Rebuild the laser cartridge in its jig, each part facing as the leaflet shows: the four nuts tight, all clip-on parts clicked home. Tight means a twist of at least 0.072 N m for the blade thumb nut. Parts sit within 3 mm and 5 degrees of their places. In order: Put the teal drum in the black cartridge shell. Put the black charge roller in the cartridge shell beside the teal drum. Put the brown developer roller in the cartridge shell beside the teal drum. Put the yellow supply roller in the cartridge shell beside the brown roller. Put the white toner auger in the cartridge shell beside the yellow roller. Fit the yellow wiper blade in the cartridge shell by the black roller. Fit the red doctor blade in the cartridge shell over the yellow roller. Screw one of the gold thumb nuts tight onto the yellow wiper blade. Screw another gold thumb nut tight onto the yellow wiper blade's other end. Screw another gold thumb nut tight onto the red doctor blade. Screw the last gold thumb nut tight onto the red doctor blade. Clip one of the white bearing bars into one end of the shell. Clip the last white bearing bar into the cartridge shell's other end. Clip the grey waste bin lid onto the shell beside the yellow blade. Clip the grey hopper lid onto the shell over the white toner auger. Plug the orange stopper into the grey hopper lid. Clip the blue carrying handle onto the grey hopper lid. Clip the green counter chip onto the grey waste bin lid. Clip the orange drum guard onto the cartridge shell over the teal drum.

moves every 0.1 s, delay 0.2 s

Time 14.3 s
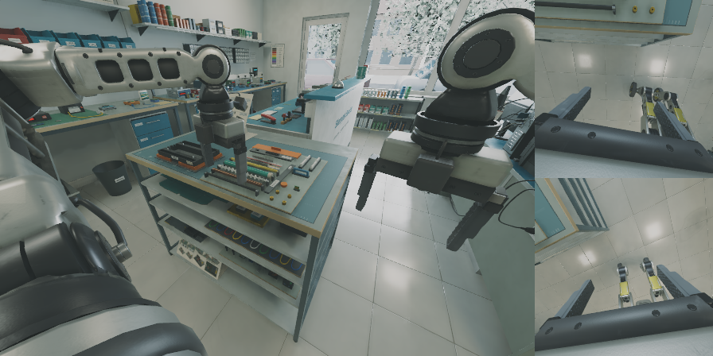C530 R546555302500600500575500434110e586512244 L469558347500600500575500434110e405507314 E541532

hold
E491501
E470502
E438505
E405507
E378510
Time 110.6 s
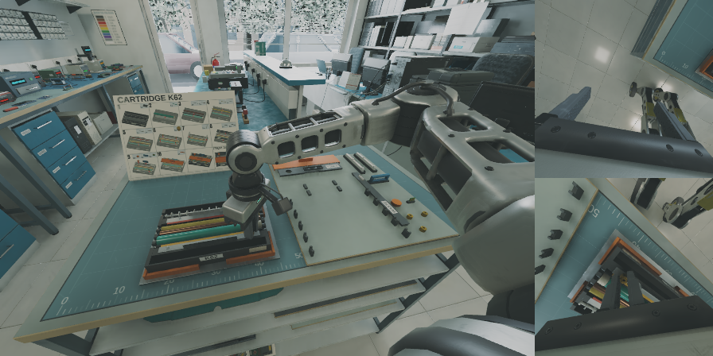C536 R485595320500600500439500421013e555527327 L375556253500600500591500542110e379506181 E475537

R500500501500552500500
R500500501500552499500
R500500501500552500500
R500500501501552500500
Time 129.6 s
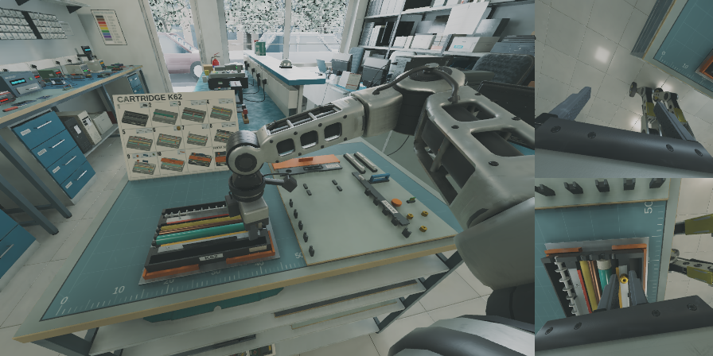C536 R485595320500600500538500407019e554521326 L375556253500600500591500542110e379505181 E475537

R500500500500450500500
R500500500500448500500e500501500
R500500500500448500500
R500500500500448500500
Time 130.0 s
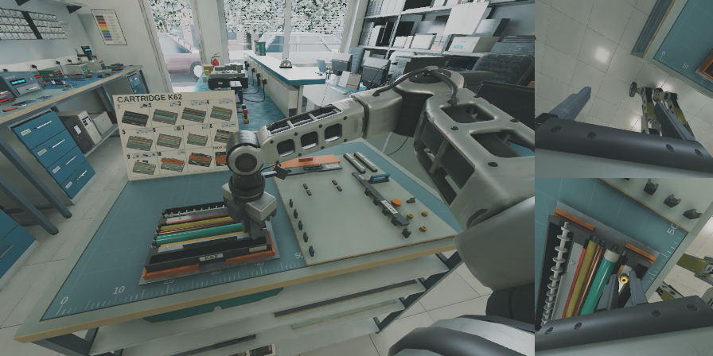C536 R485595320500600500588500452019e554522326 L375556253500600500591500542110e379505181 E475537

R501501500500448500500
R500500500500448500500e499500500
R500500500500448499500
R500500501500448499500
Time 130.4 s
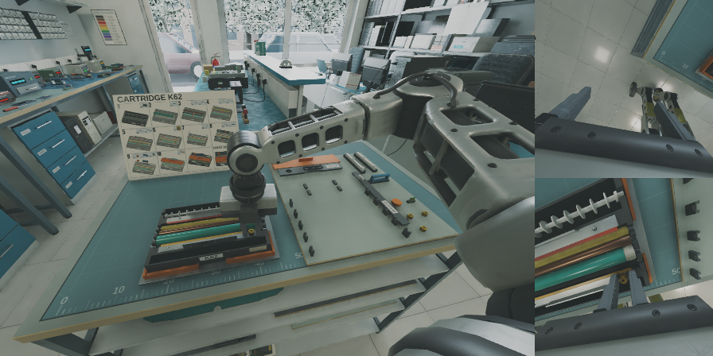C536 R485596320500600500596500528019e554523327 L374556253500600500591500542110e379505181 E475537

R500500501500448500500
R500500500500448500500e501500500
R500500499500448500500
R500500500500448500500
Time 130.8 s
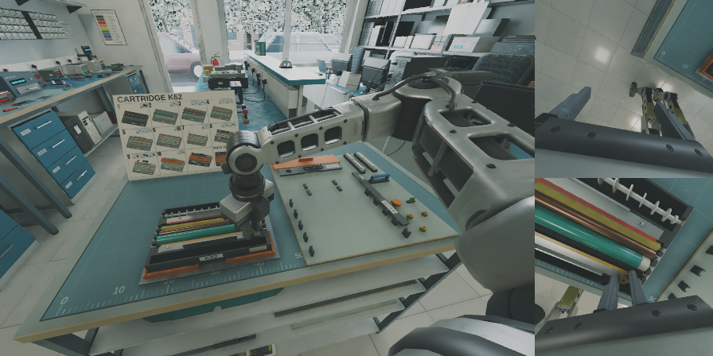C536 R485596320500600500548500588019e554524327 L374556253500600500591500542110e379505181 E475537

R500500500499448500500e500501500
R500500500500448500500
R500500500500448500500
R500500500500448500500
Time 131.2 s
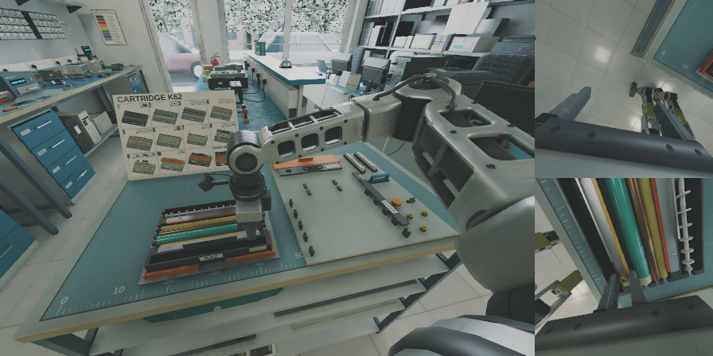C536 R485595320500600500472500596019e555524327 L375556253500600500591500542110e379505181 E475537

R500500500500449500500e499499500
R500500500500448500500
R500500500500448500500
R500500500500448500500
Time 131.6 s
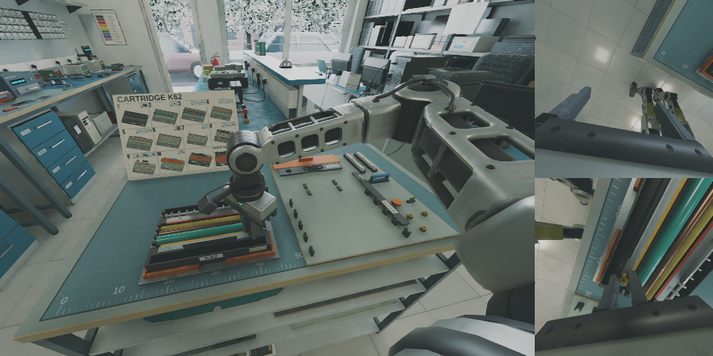C536 R485596320500600500412500548019e555525327 L374556253500600500591500542110e379505181 E475537

R500500500500448500500e500500500
R500500500500448500500
R500500500500448500500
R500500500500448500500e500500500
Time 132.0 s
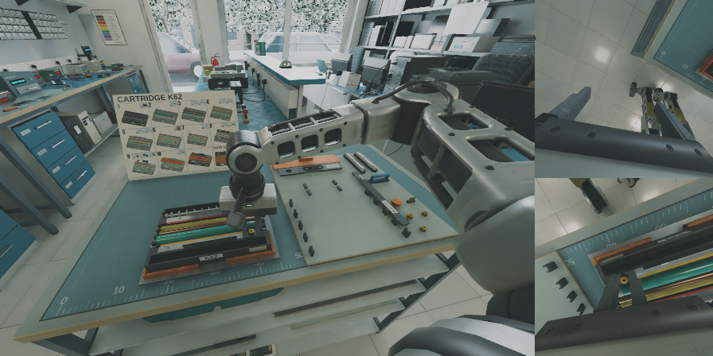C536 R485595320500600500404500472019e555526327 L375556253500600500591500542110e379505181 E475537

R500500500500448500500
R500500500500448500500
R500500500500448500500e500500500
R500500500500452500500
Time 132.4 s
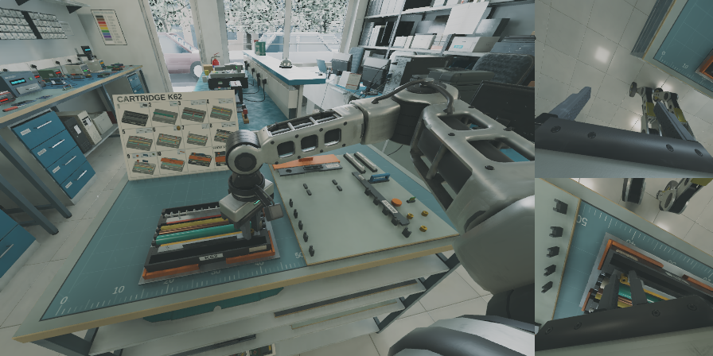C536 R485595320501600500451500413019e555527327 L375556253500600500591500542110e379505181 E475537

R500500500500470500500
hold
hold
R500500500500500500500
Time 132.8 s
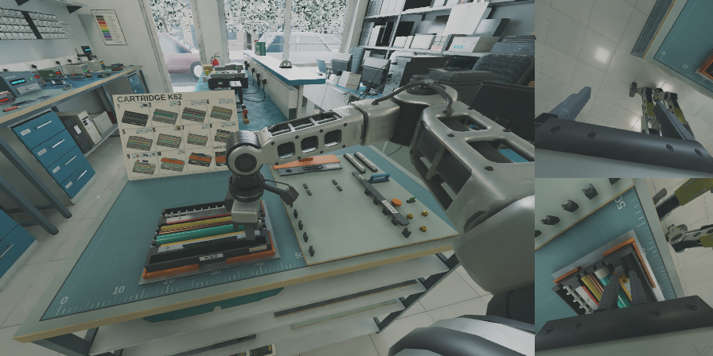C536 R485595320501600500496500400019e555527327 L374556253500600500591500542110e379505181 E475537

hold
hold
R500500500500500500481
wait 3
R499500501500504500500
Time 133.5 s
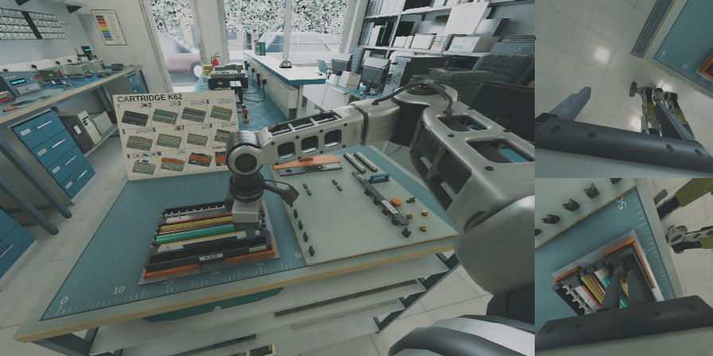C536 R485595320501600500496500400013e555527327 L375556253500600500591500542110e379505181 E475537

R499500501500524500500
R500500500500544500500e501499500
R500500501500554501500
R500500501500556500500e500498500
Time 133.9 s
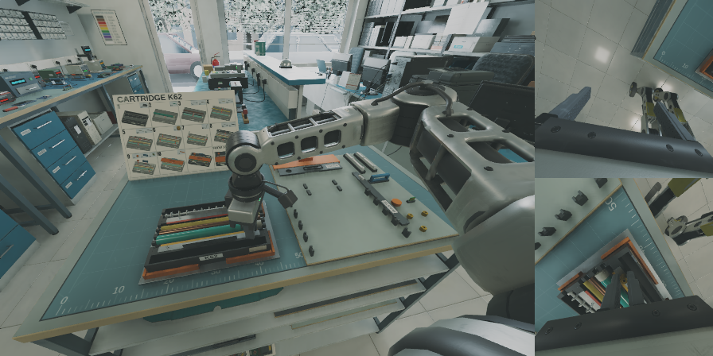C536 R485596320501600500463500407013e555527327 L375556253500600500591500542110e379505181 E475537

R500500501500556500500
R500500501501555500500e500497500
R500500501501555500500
R500500501500556500500e499496499
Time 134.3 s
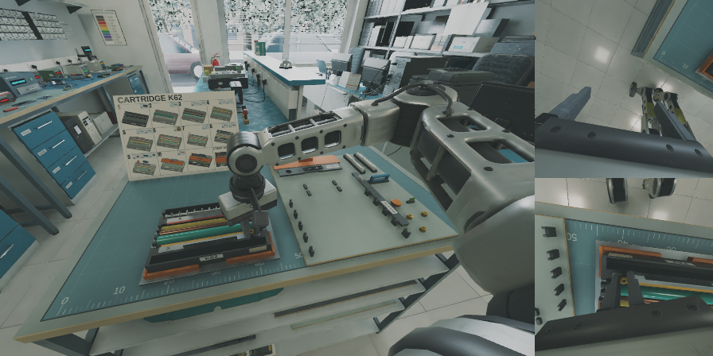C536 R485596320500600500406500466013e555527327 L375556253500600500591500542110e379506181 E475537

R500500501500556500500
R500500501500556499500
R500500501500556499500
R500500501501556500500e499497500
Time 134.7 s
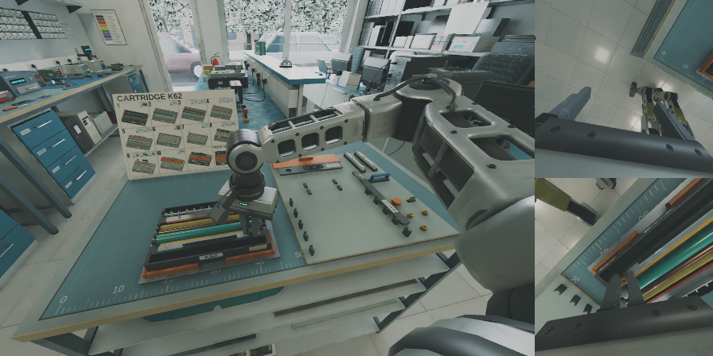C536 R485595320500600500412500547013e555525327 L375555253500600500591500542110e379505181 E475537

R501500501501556500500
R501500501500555500500
R501500501500555500500e500498500
R501500501500556499500
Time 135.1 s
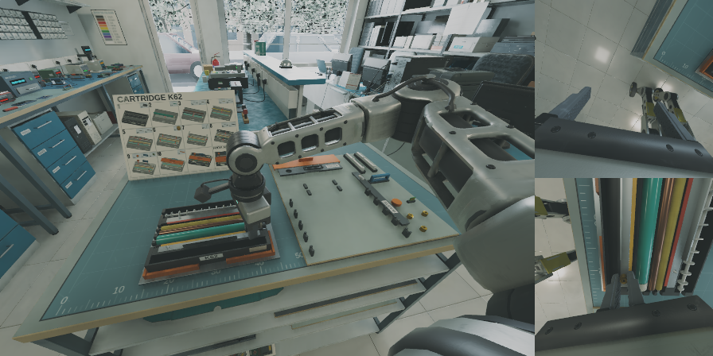C536 R485595320500600500475500597013e555525327 L375556253500600500591500542110e379505181 E475537

R500500500500556499500e499496500
R500500500500556500500
R500500500500556500500e499495499
R500500500500557500500
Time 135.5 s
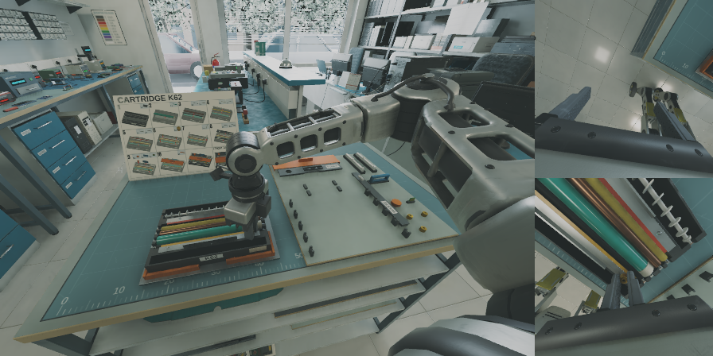C536 R485596320500600500555500583013e554524327 L375556253500600500591500542110e379506181 E475537

R500500500500557500500
R500500500500556500500
R500500500500556500500e500498500
R500500500501556500500
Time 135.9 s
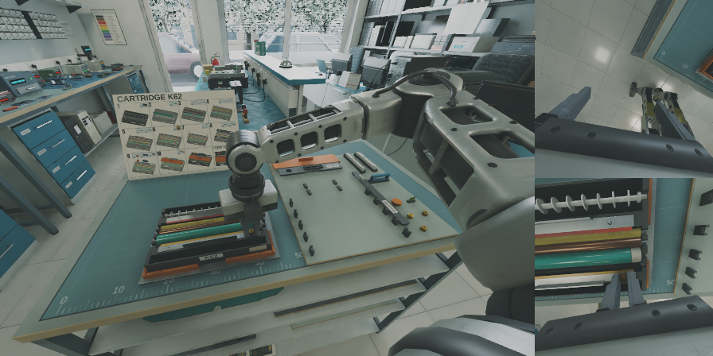C536 R485595320500600500599500514013e554523327 L375556253500600500591500542110e379505181 E475537

R500500500501556500500e498494499
R500500500500556500500
R500500500500556500500
R500500500500553500500
